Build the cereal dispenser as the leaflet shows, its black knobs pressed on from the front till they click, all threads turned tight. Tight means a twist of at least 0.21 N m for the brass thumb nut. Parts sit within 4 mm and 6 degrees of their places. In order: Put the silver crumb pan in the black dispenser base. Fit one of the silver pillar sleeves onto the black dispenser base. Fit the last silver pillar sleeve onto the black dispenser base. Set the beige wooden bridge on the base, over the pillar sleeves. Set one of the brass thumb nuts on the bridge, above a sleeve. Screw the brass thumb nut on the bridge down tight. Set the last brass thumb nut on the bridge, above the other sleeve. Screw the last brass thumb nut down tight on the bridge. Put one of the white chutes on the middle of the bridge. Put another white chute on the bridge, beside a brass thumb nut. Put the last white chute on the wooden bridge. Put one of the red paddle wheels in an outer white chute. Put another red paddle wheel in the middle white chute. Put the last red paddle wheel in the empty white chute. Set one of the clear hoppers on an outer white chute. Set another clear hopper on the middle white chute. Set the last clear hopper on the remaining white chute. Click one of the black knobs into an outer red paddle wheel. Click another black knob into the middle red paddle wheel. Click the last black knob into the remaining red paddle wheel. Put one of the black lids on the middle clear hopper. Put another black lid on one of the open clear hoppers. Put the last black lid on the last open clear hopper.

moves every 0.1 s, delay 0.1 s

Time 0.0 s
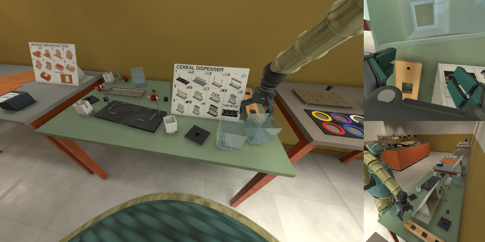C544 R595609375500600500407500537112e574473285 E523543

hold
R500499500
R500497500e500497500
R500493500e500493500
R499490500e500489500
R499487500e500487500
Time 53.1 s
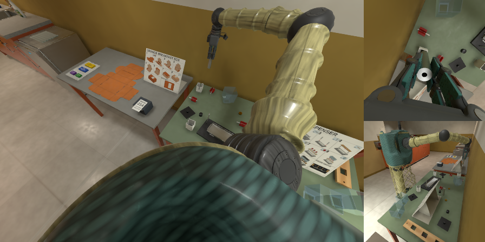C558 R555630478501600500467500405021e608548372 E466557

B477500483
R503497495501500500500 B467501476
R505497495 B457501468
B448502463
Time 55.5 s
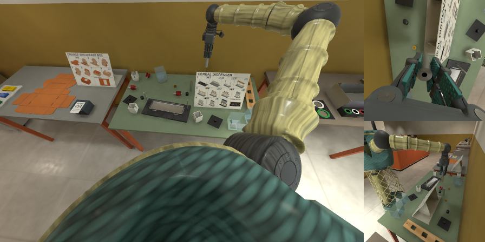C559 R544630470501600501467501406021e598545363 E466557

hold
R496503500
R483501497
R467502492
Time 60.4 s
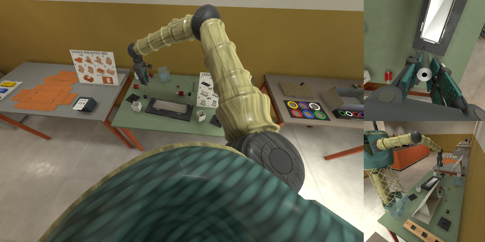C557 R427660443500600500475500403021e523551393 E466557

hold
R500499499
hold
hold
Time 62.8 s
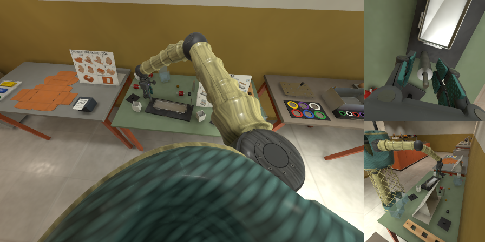C557 R427696443500600500476500403045e515573393 E466557

hold
R500485500
R501470500
R504456500e516474502
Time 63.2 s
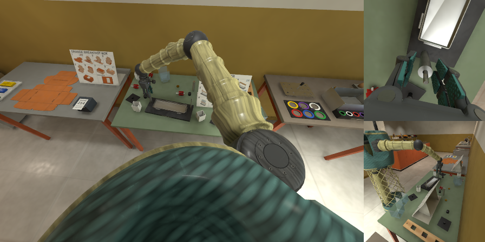C557 R427691443500600500476500403045e515571393 E466557

R510451503
R529460512500499500500
R547474519500497500507e543483504
R558488523500495500500e548493504
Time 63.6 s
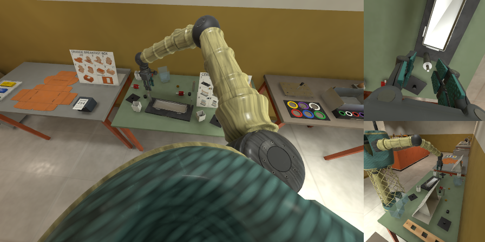C557 R436674447500600501477501403046e525559395 E466557

R560496524499494500500e547499502
R559500523499494500500e544502501
R558501523500494500500e543503499
R558503523500493499500e538505498
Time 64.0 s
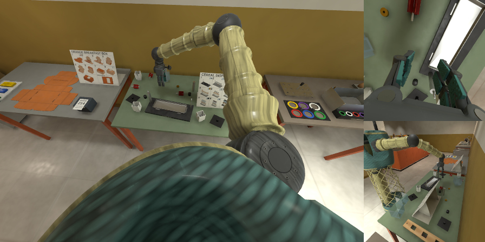C557 R462672457500600500486500401052e546558395 E466557

R559505523500493499500e536506497
R559506524500494500500e535506496
R558507524501494500500e535509495
R558507523501494500500e533511495
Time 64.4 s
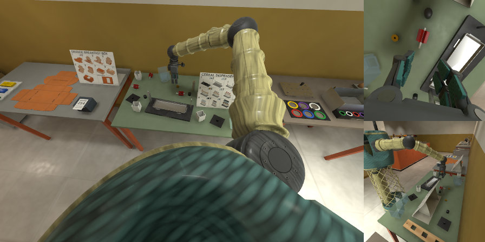C557 R488674468500600500496500400052e562560394 E466557

R558508522500494500500e527509495
R557509523500494500500e524511495
R554510522501495499500e521514496
R546511518501497499500
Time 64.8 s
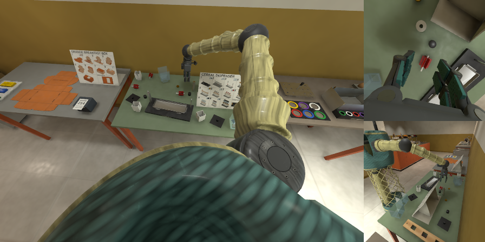C557 R514679479500600500505500400052e575565392 E466557

R534511513
R517507507
hold
hold
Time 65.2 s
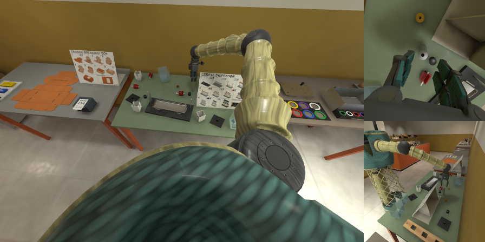C557 R527683483500600501507501400052e579569390 E466557

hold
hold
hold
hold
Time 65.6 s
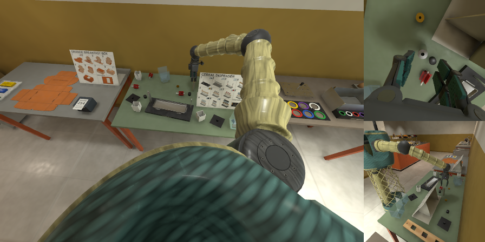C557 R527682484501600501507501400052e580569391 E466557

R499499499
hold
hold
R499499499
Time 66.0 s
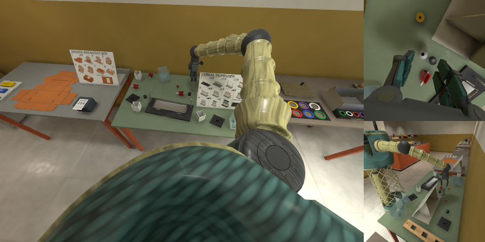C557 R526682483501600501507501400052e580569391 E466557

hold
R502507502
R506520505
R507529506
